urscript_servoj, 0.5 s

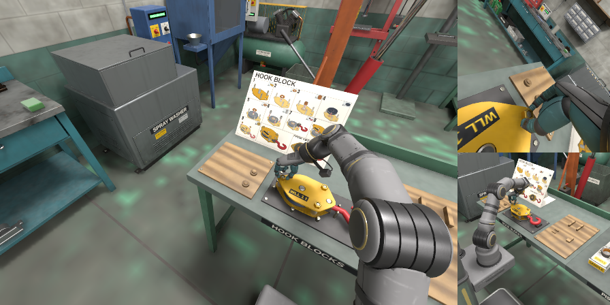R joints -26 35 -7 76 44 71 -100, 471 270 62, 0 0 -100, -25 97 0, 8, tips 12 24 104, 13 54 106, 5 36 62. Torso joints 483. Base. Camera 10 203 589, 61 38 -70, 53 -85 0
servoj([-0.4484, 0.6160, -0.1305, 1.3220, 0.7705, 1.2474, -1.7454])
rq_move(228)
set_thumb([0.012, 0.024, 0.104])
set_index([0.013, 0.054, 0.106])
set_middle([0.005, 0.036, 0.062])
set_torso([0.483])
set_base([0.000, 0.000, 0.0000])

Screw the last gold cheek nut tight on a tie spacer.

servoj([-0.8842, 0.2904, -0.4268, 1.8335, 0.5617, 0.4644, -0.6298])
rq_move(255)
set_thumb([0.015, 0.040, 0.099])
set_index([0.015, 0.039, 0.100])
set_middle([0.006, 0.036, 0.058])
set_base([0.000, 0.000, -0.0001])
